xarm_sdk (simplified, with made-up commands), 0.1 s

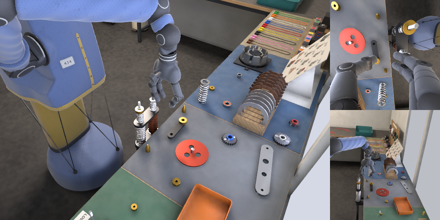R 713 -40 165, 1 0 -100, -98 20 -1, 41, tips 0 -32 177, 15 31 178, -15 31 178. Base. Camera 1088 -664 782, -38 63 -68, 84 54 3
arm.set_servo_cartesian([713.2, -39.9, 164.7, -179.6, 0.2, -101.3])
arm.set_gripper_position(229)
arm.move_thumb(0.0, -32.5, 176.6)
arm.move_index(15.2, 31.2, 178.3)
arm.move_middle(-15.2, 31.0, 178.0)
base.move(0.0, 0.0, 0.0)

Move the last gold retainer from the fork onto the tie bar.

arm.set_servo_cartesian([682.1, -70.1, 194.5, -180.1, -0.3, -97.3])
arm.move_thumb(0.0, -32.0, 176.5)
arm.move_index(15.2, 31.3, 178.3)
arm.move_middle(-15.2, 31.1, 177.9)
base.move(0.1, 0.0, 0.0)
